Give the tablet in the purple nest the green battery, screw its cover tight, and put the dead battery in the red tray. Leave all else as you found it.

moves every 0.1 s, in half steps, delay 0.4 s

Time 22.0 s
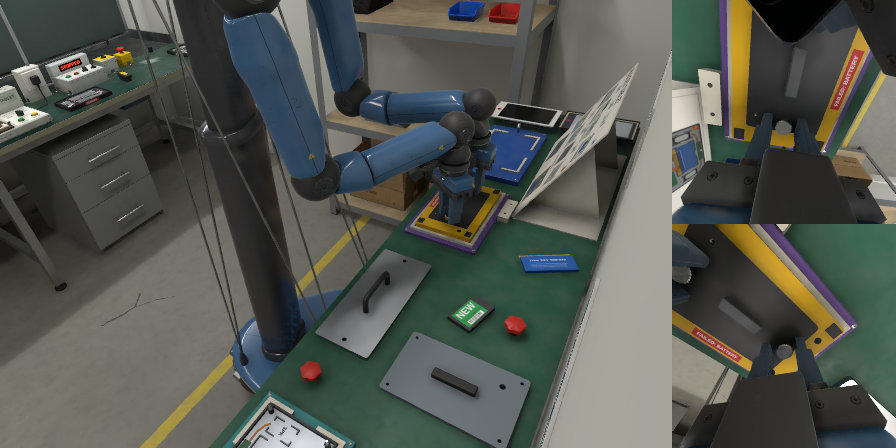C538 R554676475500600500524500403031e481621445 L573676502500600500423500564031e501622538

R500500500500492500500 L500500500500492500500
R500498500500450500500 L500500500500450500500
R500498500500406500500 L500500500500406500500
R500498500500386500500 L500498500500386500500
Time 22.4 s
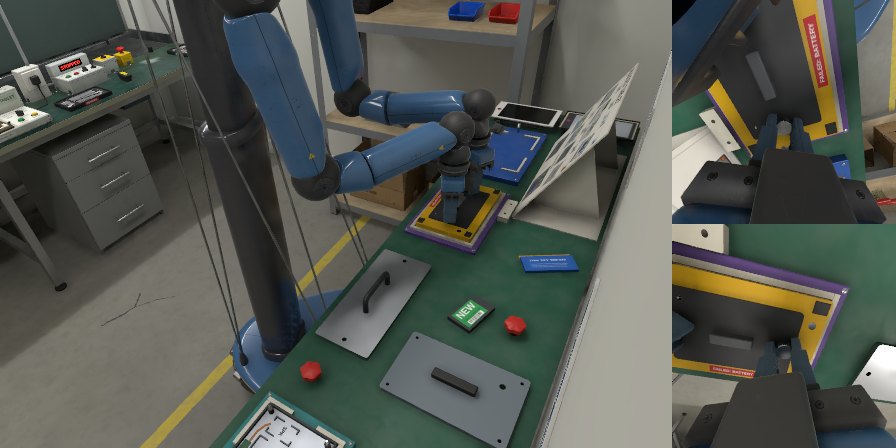C538 R554677475500600500482500402020e481621445 L573676502500600500456500590020e501622538

R500498500500382500500 L500498500500382500500
R500498500502380501500 L500498500500380500500
R500498500502382501500 L500500500500382500500
R500498500500382500500 L500500500500382500500
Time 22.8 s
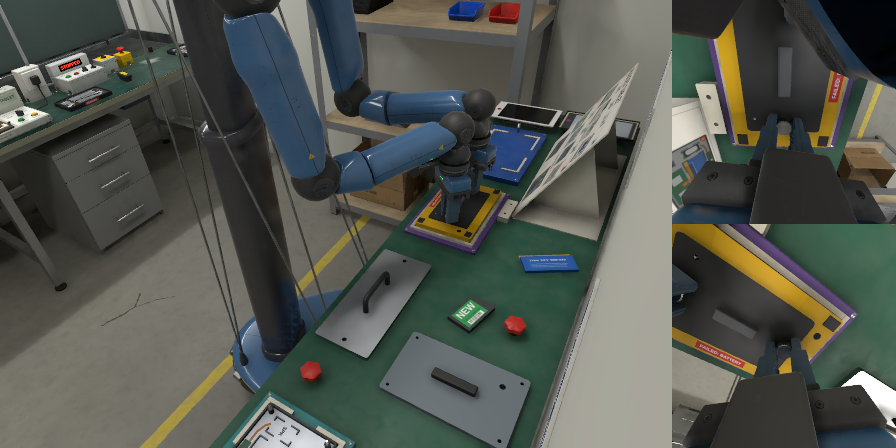C538 R554676475500600500529500404020e481621445 L573676502500600500420500559020e501622538

R500498500500382500500 L499498502500382500500
R500498500500382500500 L499498502500382500500
R500498500500382500500 L500500500500382500500
R500498500500380500500 L500500500500382500500
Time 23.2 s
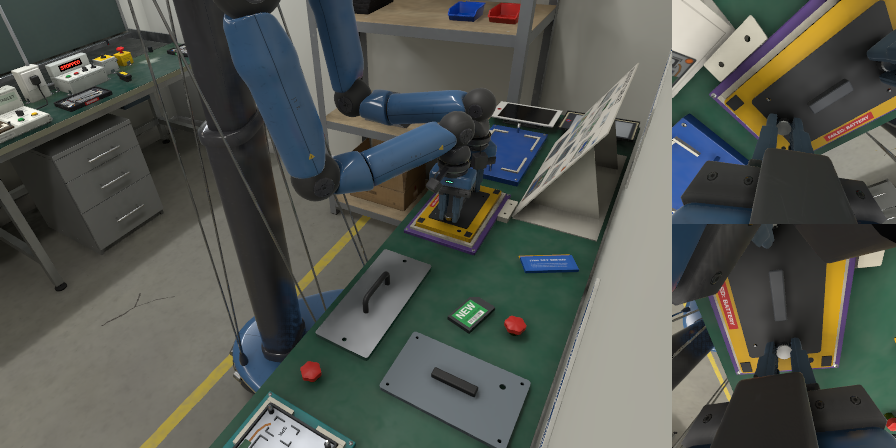C538 R554676475500600500593500463020e481621445 L573676502500600500403500474020e501622538

R500498500500390500511 L500498500500390500511
R500498500500432500500 L500500500500430500500
R500498500500476500500
L498500499500496500500
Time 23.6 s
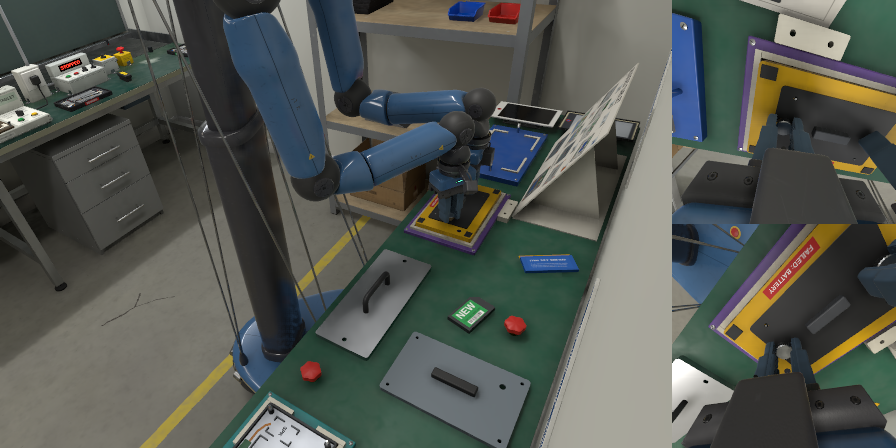C538 R554676475500600500587500550020e480621445 L573676502500600500460500408020e501622538

R499500502500500500500
L500498500
R498500499
hold
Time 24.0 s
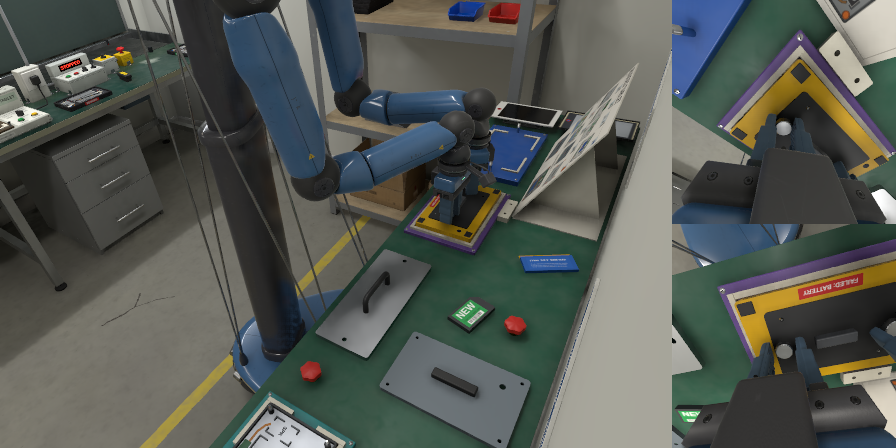C538 R554676475500600500559500581031e481621445 L573676502500600500501500400030e501622538

hold
R500500500
hold
R500500500500508500500 L500500500500508500500
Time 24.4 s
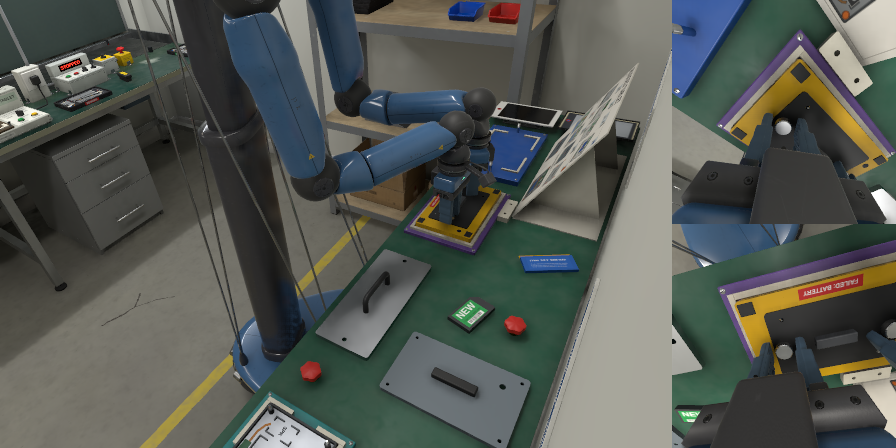C538 R554676475500600500559500581031e480621445 L573676502500600500501500400031e501622538

R500500500500550500500 L500500500500550500500
R500500500500594500500 L500500500500594500500
R500498500500614500500 L500500500500614500500
R500498500500618500500 L500500500500618500500
R500500500500618500500 L500500500500618500500
R500500500500618500500 L498498499500618500500
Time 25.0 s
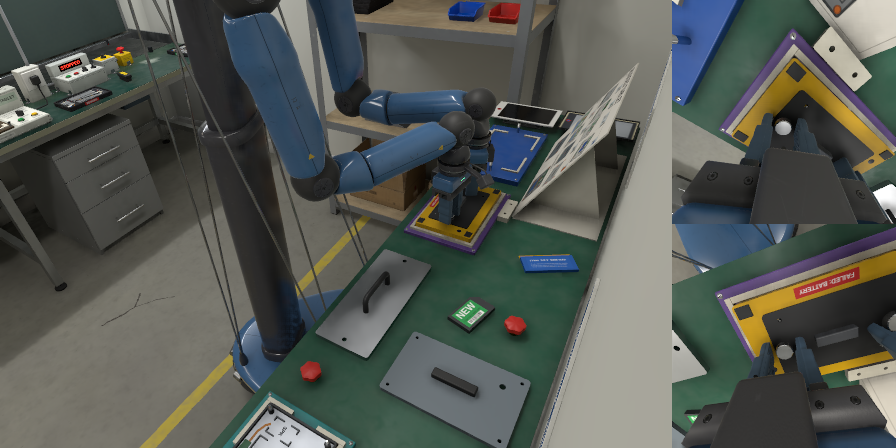C538 R554676475500600500571500570031e480621444 L573676502500600500485500401031e501622538

R500500500500618500500 L498498499500618500500
R500500500500618500500 L499500502500618500500
R499500502500618500500 L499500502500618500500
R499498502500618500500 L500500500500618500500
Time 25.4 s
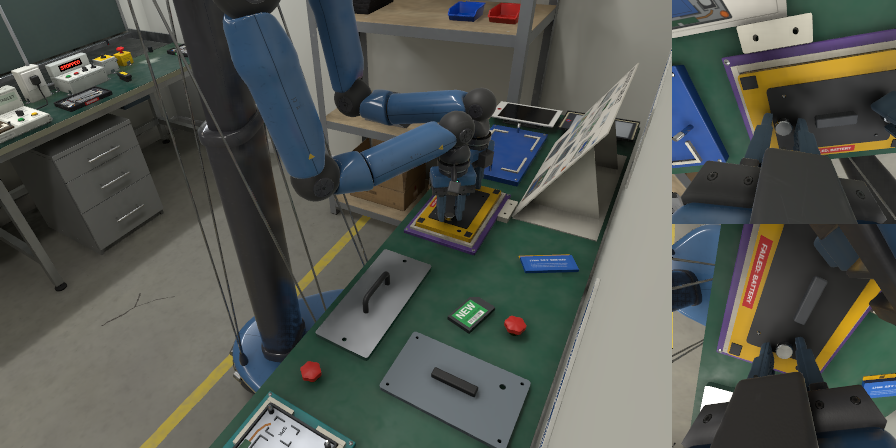C538 R554676475500600500599500490031e480621444 L573676502500600500414500449031e501622538

R500498500500618500500 L500500500500618500500
R500500500500610500479 L500500500500610500479
R500500500500568500500 L500500500500568500500
L500498500500524500500
